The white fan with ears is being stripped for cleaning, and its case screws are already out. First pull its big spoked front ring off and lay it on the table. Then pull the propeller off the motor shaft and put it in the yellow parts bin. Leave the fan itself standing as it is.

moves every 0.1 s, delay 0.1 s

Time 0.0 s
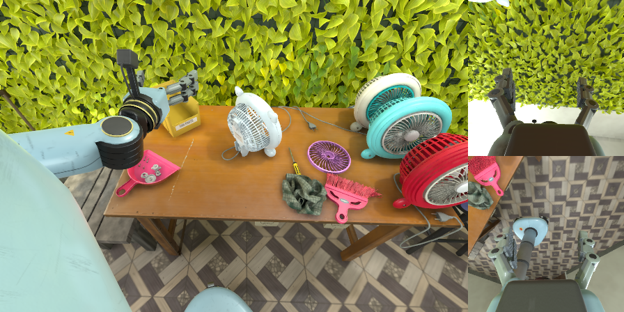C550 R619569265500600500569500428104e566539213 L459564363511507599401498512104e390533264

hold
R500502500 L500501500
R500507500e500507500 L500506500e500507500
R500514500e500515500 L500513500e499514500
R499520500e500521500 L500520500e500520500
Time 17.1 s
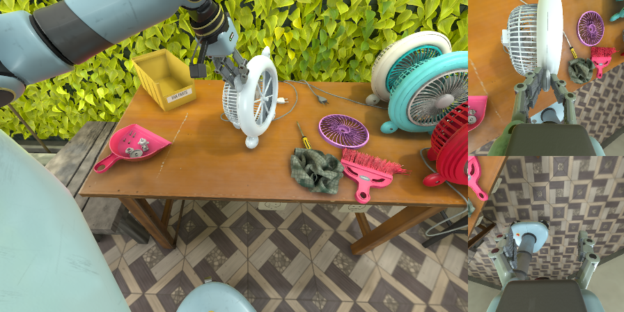C550 R619569265500600500570500428104e566539213 L500569371541588525583476451013e412532311

L488499505500517500500
L488499506500517501500
L489500507501516500500
L489499507501516500500
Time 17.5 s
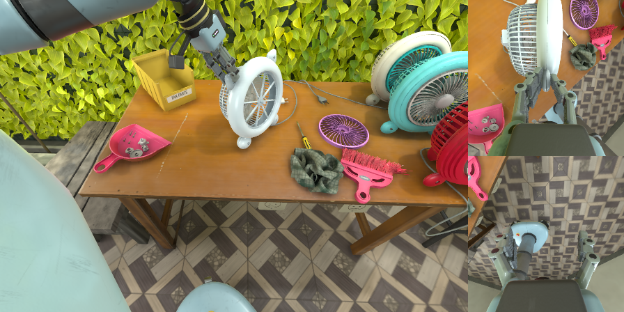C550 R619569265500600500570500428104e566539213 L495569373546588514568475431013e405523317

L490499508500517500500
L491499509501517500500
L491499509501517501500
L491500509500517501500
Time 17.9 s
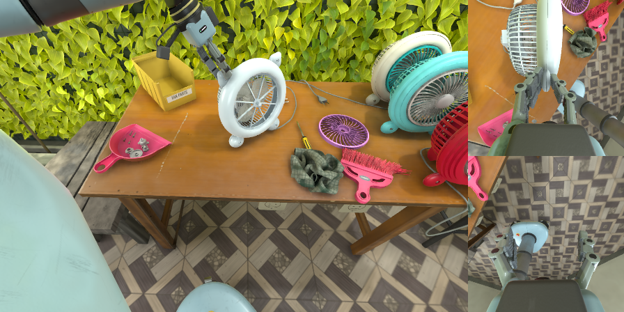C550 R619569265500600500570500428104e566539213 L491569376548588502549475416013e404519320

L492500510500517501500
L492499509501517501500
L494500508502517501500
L496500506502517501500
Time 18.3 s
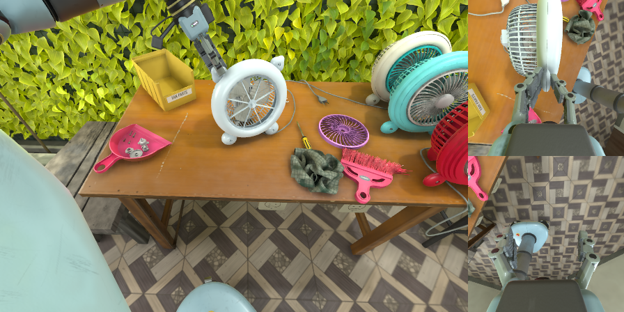C550 R619569265500600500570500428104e566539213 L487569381547588491527476407013e409519324

L496499502503515501500
L496499499504514501500
L496499499504512501500
L497500500503510501500
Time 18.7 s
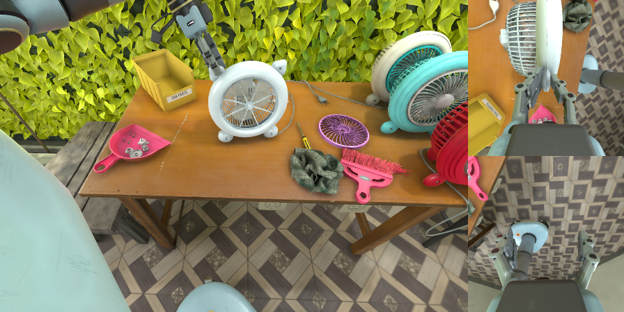C550 R619569265500600500570500428104e566539213 L486569382544589485507480402013e413520326

L498500502502507500500
L498500502502505500500
L498500501501503500500
hold
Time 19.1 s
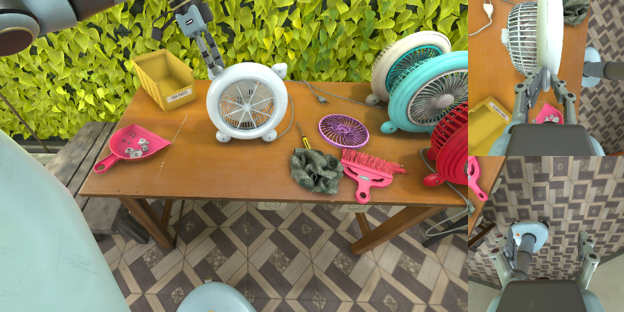C550 R619569265500600500570500428104e566539213 L485570383541589483498482402013e416521327

hold
hold
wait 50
L499499500501501499540
L499499500501501499540
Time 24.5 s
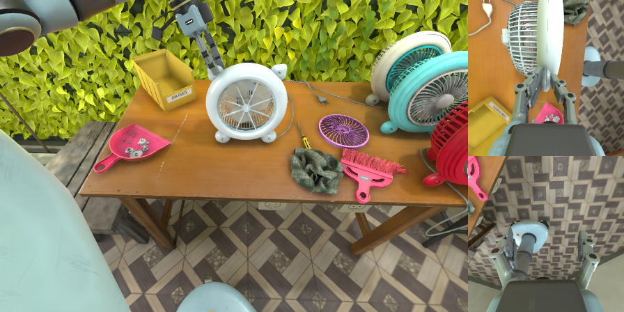C550 R619569265500600500570500428104e566539213 L485570383541589482498482402014e417521327

L500499500501500500540
L500500499501500500536
hold
L500499500
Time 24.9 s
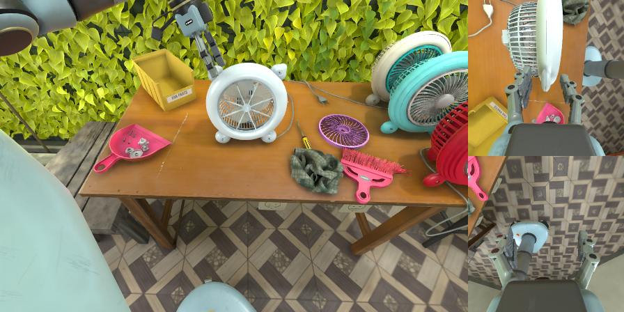C550 R619569265500600500569500428104e566539213 L485570383542589483497483402060e416521327

hold
hold
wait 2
L498496500
L494486502
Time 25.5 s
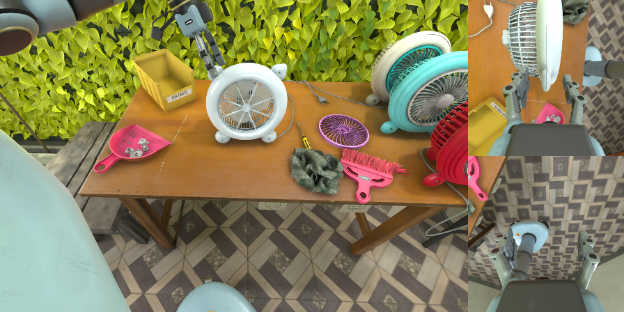C550 R619569265500600500569500428104e566539213 L485570383542589483497483402062e416521327

L490478504
L489477505502501501500
L492482504506502502500
L498488502511503504500
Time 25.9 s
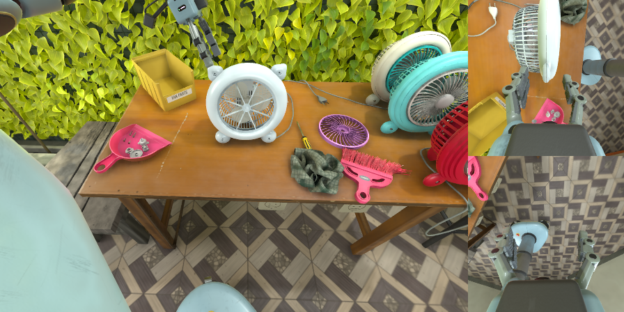C550 R619569265500600500570500428104e566539213 L482562384541590484497484401062e412515329

L504493499515503506500
L511495496517503506500
L515497493517503505500
L517498491517502505500
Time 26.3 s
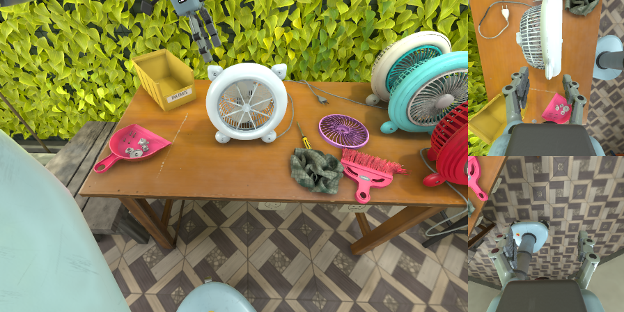C550 R619569265500600500570500428104e566539213 L482559385535594498494501400062e408514327

L518499488517501504500
L518500486518501504500
L518501484518501504500
L517502482518500503500
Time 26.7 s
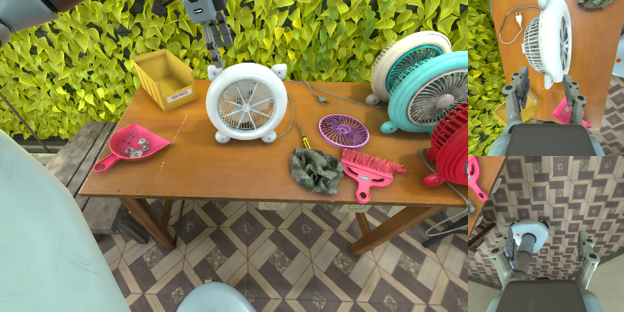C550 R619569265500600500570500428104e566539213 L490558380527593525490528405062e410522322

L515504481518499502500
L514505482518499501500
L513506484519499500500
L512506486519499500500
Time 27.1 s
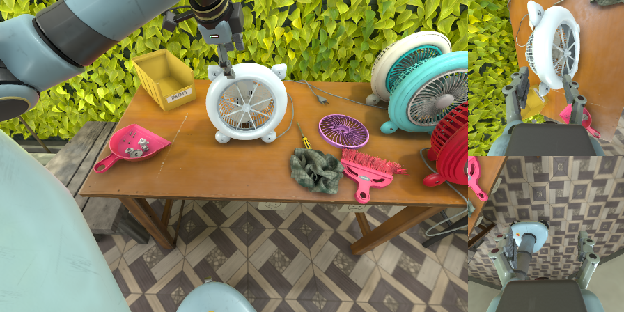C550 R619569265500600500570500428104e566539213 L497560372524584549489552415062e417537307

L510506487519498501500
L509506489518498501500
L507505492518498500500
L504503495517499500500
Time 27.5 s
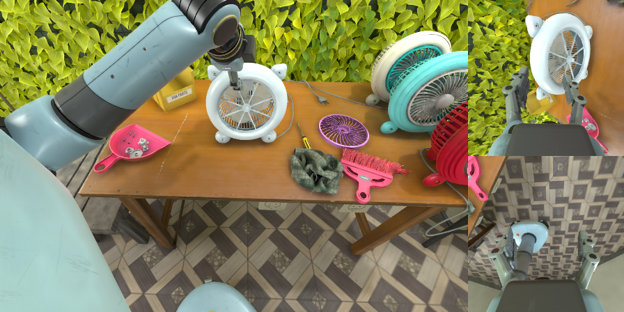C550 R619569265500600500570500428104e566539213 L502562367522568570490573432062e428550283

L502501497514499500500
L501500499511499500500
L500500500507499500500
hold
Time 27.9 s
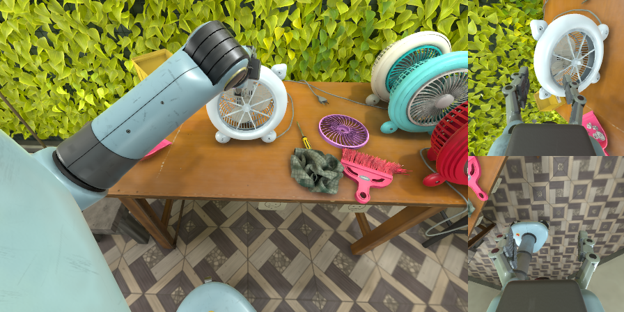C550 R619569265500600500570500428104e566539213 L503563365520552583491585448062e433553268

L500499500501500500500
hold
L500500500
L501502504500499500500
L504508514500495500500
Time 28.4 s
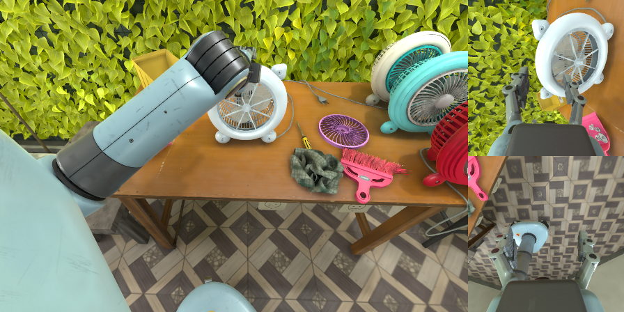C550 R619569265500600500570500428104e566539213 L503563366520550584491587451062e433553266

L506512522500493499500
L506514525500494500500
L505514524500496500500
L503512521
